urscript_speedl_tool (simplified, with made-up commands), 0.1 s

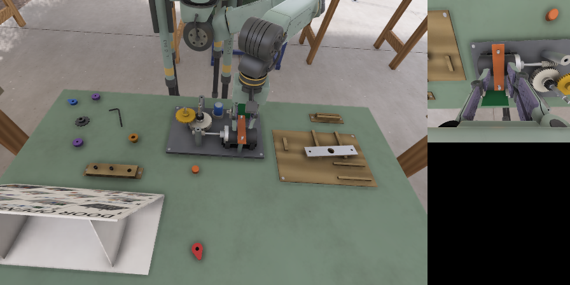R 104 463 427, 1 100 0, -100 1 8, 34. Base. Camera 1411, 3 80 60, 100 -4 0

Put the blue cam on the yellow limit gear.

speedl(in_tool([-0.002, 0.036, -0.227, 0.00, 0.01, 0.64]), a=5)
rq_move(184)
set_base([0.000, 0.000, 0.00])
